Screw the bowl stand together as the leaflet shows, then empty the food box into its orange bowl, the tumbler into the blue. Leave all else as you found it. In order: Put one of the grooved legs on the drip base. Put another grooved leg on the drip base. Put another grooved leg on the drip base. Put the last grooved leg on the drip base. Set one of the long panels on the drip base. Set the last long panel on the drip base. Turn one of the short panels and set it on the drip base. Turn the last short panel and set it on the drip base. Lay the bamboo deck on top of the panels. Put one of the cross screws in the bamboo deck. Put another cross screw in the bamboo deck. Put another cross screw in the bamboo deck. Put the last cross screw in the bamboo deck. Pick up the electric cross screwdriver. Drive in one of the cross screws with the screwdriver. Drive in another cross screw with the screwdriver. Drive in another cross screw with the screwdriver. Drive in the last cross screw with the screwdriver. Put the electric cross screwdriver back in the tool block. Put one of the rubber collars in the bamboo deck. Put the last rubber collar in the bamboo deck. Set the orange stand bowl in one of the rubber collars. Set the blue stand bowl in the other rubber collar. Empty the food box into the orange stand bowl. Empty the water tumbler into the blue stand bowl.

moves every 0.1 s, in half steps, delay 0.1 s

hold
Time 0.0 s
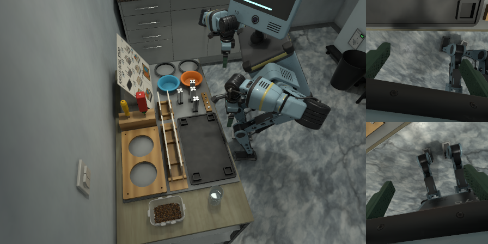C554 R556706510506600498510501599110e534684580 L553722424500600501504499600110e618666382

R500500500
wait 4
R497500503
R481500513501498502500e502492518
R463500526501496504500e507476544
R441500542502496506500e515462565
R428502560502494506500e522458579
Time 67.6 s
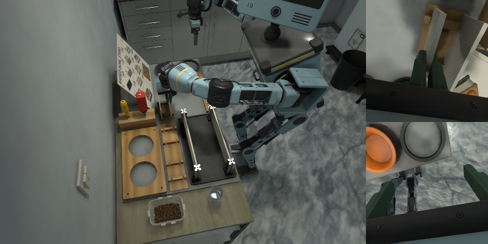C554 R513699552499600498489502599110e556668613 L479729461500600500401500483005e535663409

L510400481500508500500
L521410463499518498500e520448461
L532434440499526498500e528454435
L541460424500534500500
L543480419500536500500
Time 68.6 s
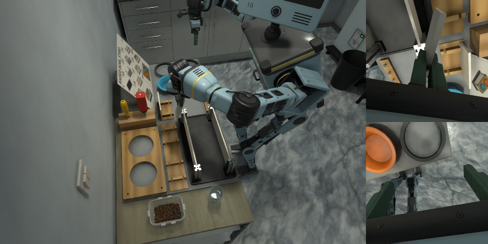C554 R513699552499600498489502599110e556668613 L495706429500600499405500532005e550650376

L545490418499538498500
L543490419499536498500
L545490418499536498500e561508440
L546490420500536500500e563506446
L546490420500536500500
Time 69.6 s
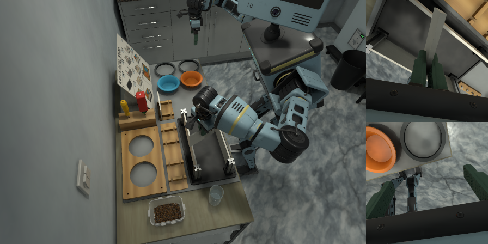C554 R513699552499600498489502599110e556668613 L519701384499600499448500586005e583657345

L543492419499538498500
L544496421500536500500
L539518431500532500500
L531542444500526500500
L516550469497514499500
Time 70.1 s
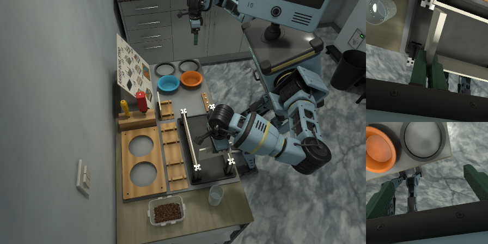C554 R513699551499600498489502599110e556668613 L530703363499600500480500598005e602666337

L505542490
L500524500
L500508500
hold
hold
L497504499502502499500
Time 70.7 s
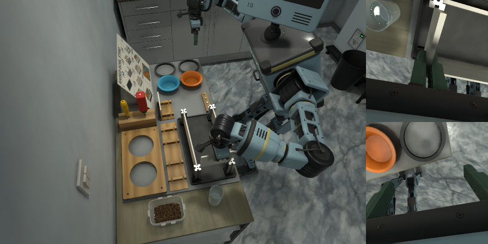C554 R513699552499600498489502599110e556668613 L531709361500600498482501598005e604668337

L496510499
L497512499
L500512500
L500512500
L500512500501500502500
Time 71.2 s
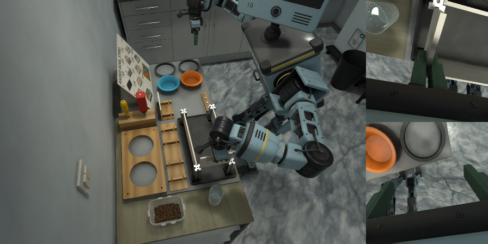C554 R513699552499600498489502599110e556668613 L530712361500600499482501598005e604668337

hold
hold
hold
L500520500
L500544500
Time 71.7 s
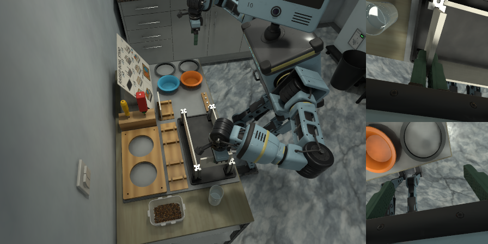C554 R513699552499600498489502599110e556668613 L530714361499600500482500598005e604669336

L500560500
L500560500
L499558498
L502554499
L502540499
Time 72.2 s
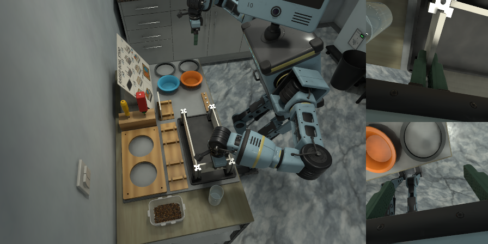C554 R513699552499600498489502599110e556668613 L530729361499600500483500598005e605673336

L500524500
L499510498
hold
hold
hold
L500504500500500500525
